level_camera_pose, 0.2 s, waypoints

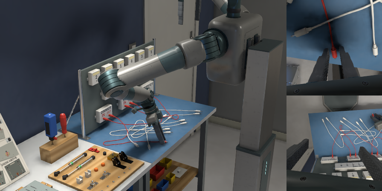R 240 442 2102, -1 100 1, -71 0 -71, 128. L 91 993 1795, 34 94 -4, 14 -1 99, 26. Base. Camera 1909, 0 38 92, 100 1 0
R560611775499600501429500429128 L523748699534594496514499599026 B500500500

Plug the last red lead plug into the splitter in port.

L523748699534594496514499599000
